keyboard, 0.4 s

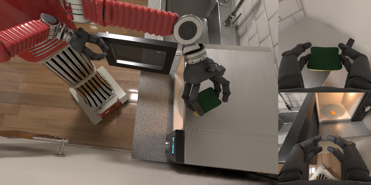R -191 616 413, 80 58 -15, -19 0 -98, 14, tips 18 -15 146, 18 15 146, -18 15 147, -18 -14 146. L 198 483 128, 37 63 -68, -88 0 -48, 71, tips 18 44 147, 18 -44 147, -18 -44 147, -18 45 146. Camera 867, -4 94 33, 100 4 0

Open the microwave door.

R> a1 r6 s44 l1 L> ring 0 -1 0
